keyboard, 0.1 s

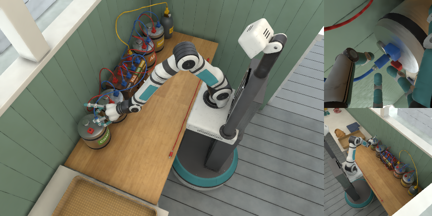R -377 1155 631, -91 40 -10, 11 2 -99, 38, tips 0 -26 147, 112 -37 129, 16 22 146, -16 22 146, -101 -33 139. Base. Camera 1395, 0 86 51, 100 0 0

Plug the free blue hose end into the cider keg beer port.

> r2 i1 q1 l6 x1
